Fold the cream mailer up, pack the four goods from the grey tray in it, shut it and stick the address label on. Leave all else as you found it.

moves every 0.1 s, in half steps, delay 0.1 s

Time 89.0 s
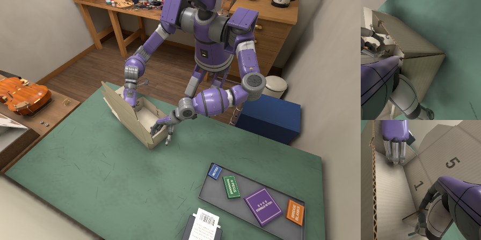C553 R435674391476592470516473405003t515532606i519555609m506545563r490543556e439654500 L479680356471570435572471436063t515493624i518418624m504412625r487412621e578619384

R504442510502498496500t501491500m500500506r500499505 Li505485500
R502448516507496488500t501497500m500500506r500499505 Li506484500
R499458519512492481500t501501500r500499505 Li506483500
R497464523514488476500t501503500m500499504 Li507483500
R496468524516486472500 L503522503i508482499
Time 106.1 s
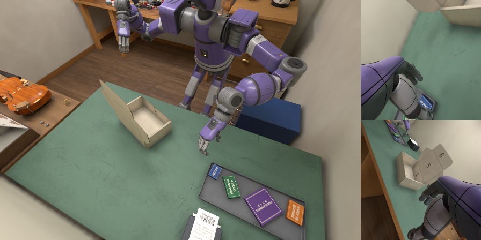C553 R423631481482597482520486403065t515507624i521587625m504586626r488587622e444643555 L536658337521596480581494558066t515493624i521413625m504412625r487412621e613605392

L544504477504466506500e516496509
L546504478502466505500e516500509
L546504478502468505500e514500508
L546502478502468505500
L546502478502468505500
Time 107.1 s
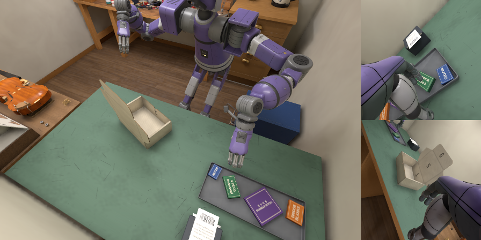C553 R423631481482597482520486403065t515507624i521587625m504586626r488587622e444643555 L560660326517599497536497593066t515493624i521413625m504412625r487412621e620605396

L546502478500468506500
L546502478500468506500
L548504479500468506500
L547504481500468506500
L545504480498468506500
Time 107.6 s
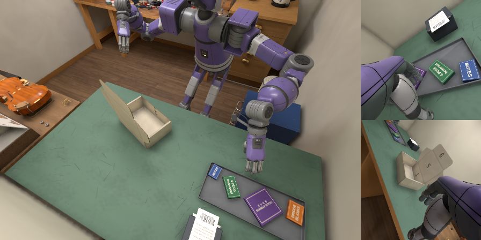C553 R423631481482597482520486403065t515507624i521587625m504586626r488587622e444643555 L572661320510599502507498600066t515493624i521413625m504412625r487412621e622605397

L548502479498466506500
L549502477497466507500
L550504478497466507500e502494501
L552504479497464507500
L550502478495464507500
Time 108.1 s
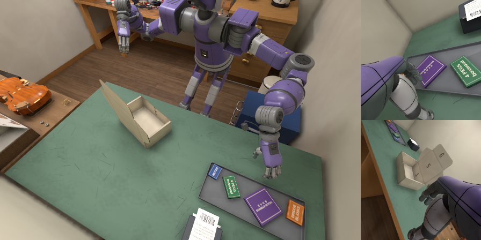C553 R423631481482597482520486403065t515507624i521587625m504586626r488587622e444643555 L585662315503600502476499597066t515493624i521413625m504412625r487412621e623605398

L543504481496468505500
L534504486497476503500
L516502492499488502500
L505500498500496500500
hold
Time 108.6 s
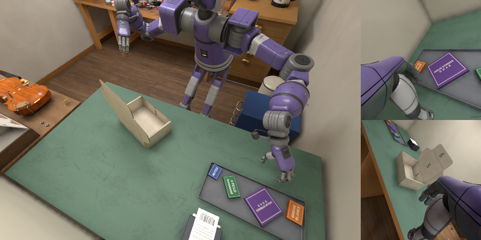C553 R423631481482597482520486403065t515507624i521587625m504586626r488587622e444643555 L593662311499600500456500590066t515493624i521413625m504412625r487412621e623605398

L500498500
hold
hold
R499498502
L501498498
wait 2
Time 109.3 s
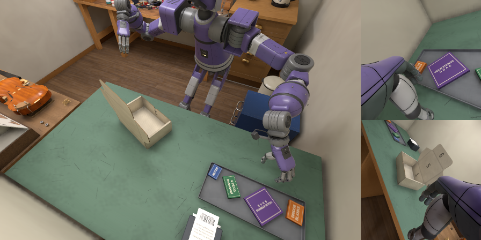C553 R423631481482597482520486403065t515507624i521587625m504586626r488587622e444643555 L593662311500600500456500590066t515493624i521413625m504412625r487412621e622605398

hold
Lt500502500i500497500
Lt500513499i500485497m500491499r500496500
Lt498527494i499474492m500479495r500485498
Lt499535487i500465485m500469490r500471492
Lt501530484i499475488m500471488r500468488
Lt501518487i500482489r500472486
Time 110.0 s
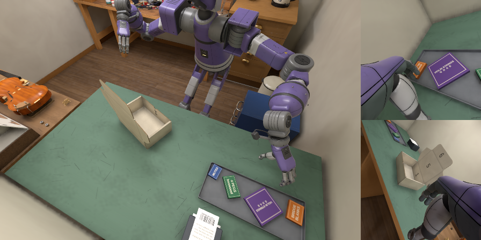C553 R423631481482597482520486403065t515507624i521587625m504586626r488587622e444643555 L593662311500600500456500590096t514518620i521388618m504393621r487397619e622605398

Lt501507493m500487492
Lt500503497r500492494
Lt500501498
B505502499
B517505497
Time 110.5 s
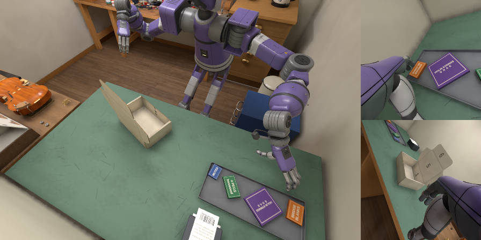C553 R423631481482597482520486403065t515507624i521587625m504586626r488587622e444643555 L593662311500600500456500590096t515536607i521370607m504370609r487369605e622605398

B533510495
R498502490 B543513494
B544513494
B534510495
B518505497
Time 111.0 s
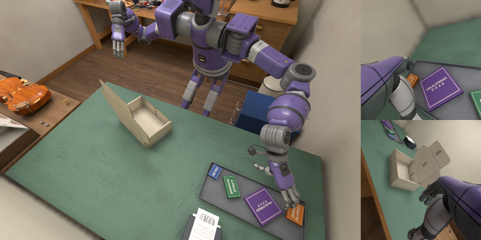C553 R418631466482597483518486403065t515507624i521587625m504586626r488587622e440643541 L585663293500600500458500591096t515536606i521370607m504370609r487369605e616605380

hold
hold
hold
hold
hold
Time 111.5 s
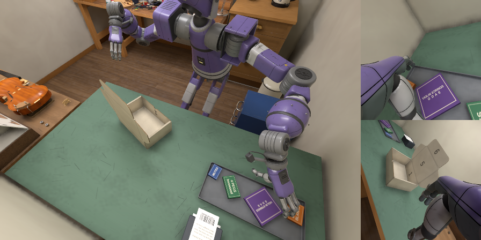C553 R417631464482597483518486403065t515507624i521587625m504586626r488587622e439643537 L583662290500600500458500591096t515536606i521370607m504370609r487369604e614605376

hold
hold
L505526487t500497504i500504504m500504504r500504504
L510554472498500499500t500491508i500510508m500510508r500510508
L511572468t500489509i500513510m500512510r500513510
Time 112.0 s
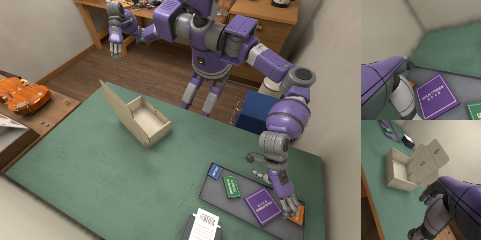C553 R416631463482597483518486403065t515507624i521587625m504586626r488587622e439643537 L583662289500600500458500591096t515536606i521370607m504370609r487369605e613606375

L510570472498498499500t500490508i500506505m500506504r500506504
L506562481i500505504m500505504r500505504
L501546492498500499500t500498501i500503501m500502500
L500534500t500506495i500503501m500502501r500501501
L501524503t500502498r500501501
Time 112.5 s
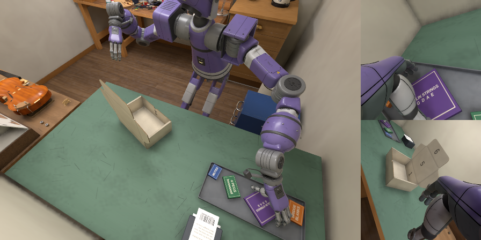C553 R416631463482597483518486403065t515507624i521587625m504586626r488587622e439643537 L585680282500600499457501590096t515523617i521383617m504382618r487381615e606612372

L500512500t500499501i500500501m500500501
L500504500t500498502
Lt500496502i500499500
Lt500499500i501500500
hold
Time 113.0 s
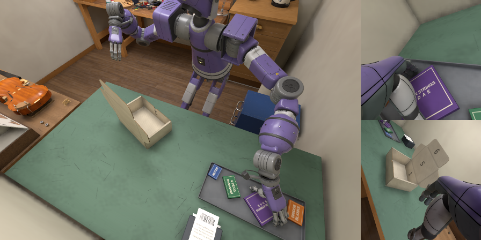C553 R416631463482597483518486403065t515507624i521587625m504586626r488587622e439643537 L585683283501600498458502591096t515523617i522383618m504383619r487382616e606613371

hold
Lt500496502i500506503m500506503r500506504
hold
Li499505503m500505503r500507504
Lt500497502i500503502m500504503r500507503
Li500503502m500504502r500507502
Li500504502m500505502r500506501
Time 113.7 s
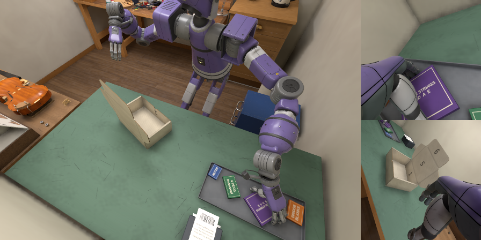C553 R416631463482597483518486403065t515507624i521587625m504586626r488587622e439643537 L585683283501600498458502591096t515518619i521390622m504389623r487391621e606613371

Lt500504498i500504503m500506502r500504500
Li500504502r500506500
Li500503502m500505501r500506500
Li500503501m500505501r500506500
Li500503501r500506500
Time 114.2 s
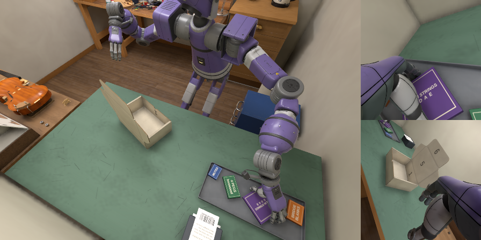C553 R416631463482597483518486403065t515507624i521587625m504586626r488587622e439643537 L585683283501600498458502591096t515522618i521395624m504393625r488401621e606613372

Li500505501r500506500
Li500502500r500501500
Li500500499m500506500
Li500495498
Lm500506500
Lm500507501
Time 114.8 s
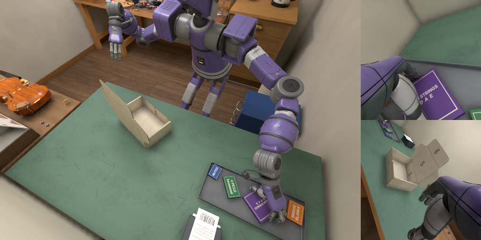C553 R416631463482597483518486403065t515507624i521587625m504586626r488587622e439643537 L585683283501600498458502590096t515523617i521401626m504398625r487404621e606613372

hold
Lm500507501
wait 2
Lm500506500
hold
Lm500506500
Lt500494502i500498499m500501500r500502500
Lt500489504i500501500m500503501
Lt500484505i500504501m500505501r500503501
Li500505502m500506501r500504501
Lt499488503m500507500
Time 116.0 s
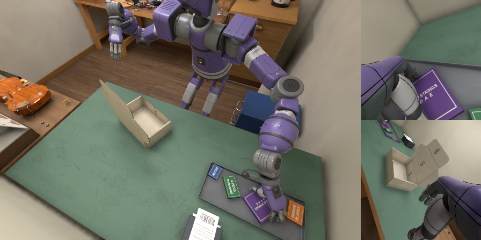C553 R416631463482597483518486403065t515507624i521587625m504586626r488587622e439643537 L585682283501600498458502591096t516519620i521400626m504402625r487403621e606613372

L501504498m500508500r500504501
Lt498490502
hold
hold
Lt497491502i500506502r501503500
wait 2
L501480498
L500458500
